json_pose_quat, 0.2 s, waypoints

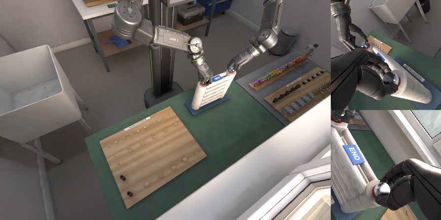R 496 -107 1031, -1 0 -100, 92 39 -1, 22, tips 12 22 104, 20 56 105, 5 56 105, -8 36 47, -18 35 43. L 507 93 1031, 0 0 -100, 25 97 0, 22, tips 16 -22 104, 20 -58 105, 5 -56 105, -9 -36 47, -18 -35 43. Base. Camera 885 -583 1642, -46 29 -84, 51 86 2
{"right": {"position": [0.496, -0.107, 1.031], "rotation": [0.003, -0.554, -0.833, 0.002], "gripper": 0.022, "thumb": [0.012, 0.022, 0.104], "index": [0.020, 0.056, 0.105], "middle": [0.005, 0.056, 0.105], "ring": [-0.008, 0.036, 0.047], "little": [-0.018, 0.035, 0.043]}, "left": {"position": [0.507, 0.093, 1.031], "rotation": [0.000, -0.125, -0.992, 0.002], "gripper": 0.022, "thumb": [0.016, -0.022, 0.104], "index": [0.020, -0.058, 0.105], "middle": [0.005, -0.056, 0.105], "ring": [-0.009, -0.036, 0.047], "little": [-0.018, -0.035, 0.043]}, "base": [0.000, 0.000, 0.000]}

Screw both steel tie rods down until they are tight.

{"right": {"position": [0.495, -0.107, 1.032], "rotation": [0.005, -0.492, -0.871, 0.001], "gripper": 0.007, "thumb": [0.016, 0.048, 0.094], "index": [0.018, 0.042, 0.100], "middle": [0.005, 0.044, 0.100], "little": [-0.018, 0.034, 0.044]}, "left": {"position": [0.505, 0.094, 1.032], "rotation": [-0.001, -0.054, -0.999, 0.002], "gripper": 0.007, "thumb": [0.010, -0.048, 0.094], "index": [0.018, -0.043, 0.100], "middle": [0.004, -0.043, 0.099], "ring": [-0.009, -0.036, 0.046]}}
